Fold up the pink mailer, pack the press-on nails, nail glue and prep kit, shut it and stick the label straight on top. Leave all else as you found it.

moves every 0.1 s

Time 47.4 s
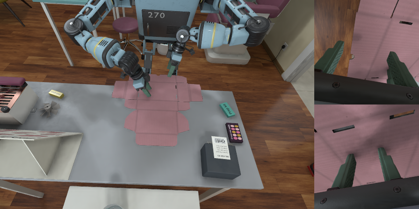C553 R494666392543590499502500600040e406609434 L519658423476595481497479402076e608592419

L498507497493500501500
L497513495487500501500
L496515495486500501500
L496514495486500501500
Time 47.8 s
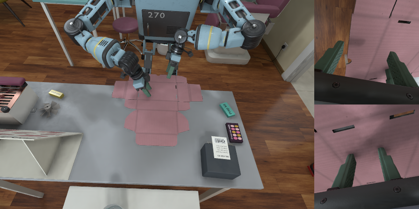C553 R494666392543590499502500600040e406609434 L518662422475591467497465406076e605596419

L496514495485500500500
L497514493486500500500
L497515489489500501500e492512500
L498513487493500501500
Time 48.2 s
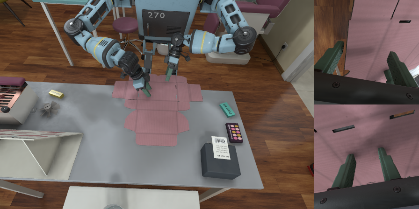C553 R494666392543590499502500600040e406609434 L517668419474582449497446416076e600603419

L499504489
L500494492
L500488495500500500500
L500486497500500500481
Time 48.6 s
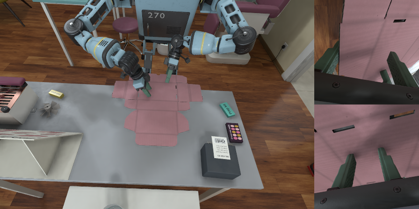C553 R494666392543590499502500600040e406609434 L516667416474581447497444417077e600602419

L500488498
L500489499500500500462
L498490497
L498494495499499501473
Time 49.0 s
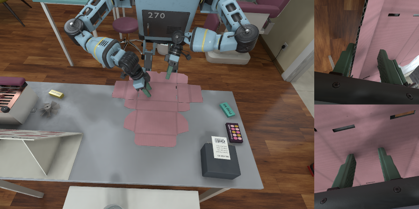C553 R494666392543590499503500600040e406609434 L517662417474581447496444417039e601600419

L498497494
L499499493
L500501491
L500503492500500500479
